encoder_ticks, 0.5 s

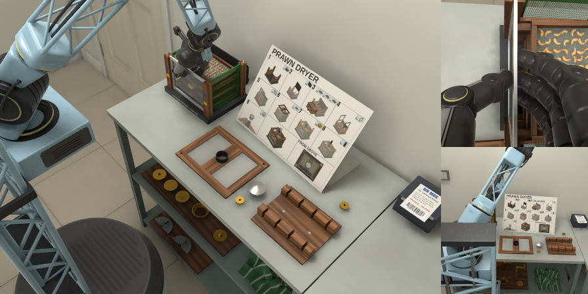R joints 49 43 45 122 0 25 -9, 617 5 159, 11 46 -88, 99 -9 8, 0, tips 0 -12 175, 30 9 177, 0 9 178, -30 9 178. Torso joints 589. Camera -138 -921 1066, 47 48 -74, 71 -71 0
2611,2533,2557,3439,2044,2327,1949,0,0,-12,175,30,9,177,0,9,178,-30,9,178,589

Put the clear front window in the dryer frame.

2608,2535,2552,3439,2044,2323,1948,3,0,-15,175,30,10,177,0,12,178,-30,11,178,589
